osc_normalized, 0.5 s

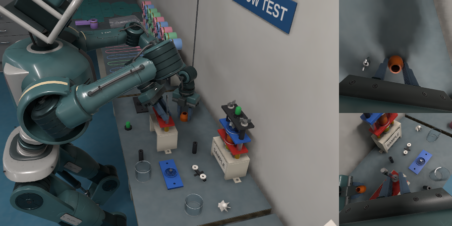R 397 -48 157, 46 -39 -80, -64 -77 0, 18. L 527 112 19, 0 0 -100, 71 -71 0, 39. Base. Camera 159 -887 790, 23 78 -58, 96 -27 3

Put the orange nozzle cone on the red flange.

[-0.032, 0.024, 0.047, 0.000, 0.000, 0.000, 0.50, 0.005, -0.005, 0.096, 0.000, 0.000, 0.000, 0.40, 0.000, 0.000, 0.000]
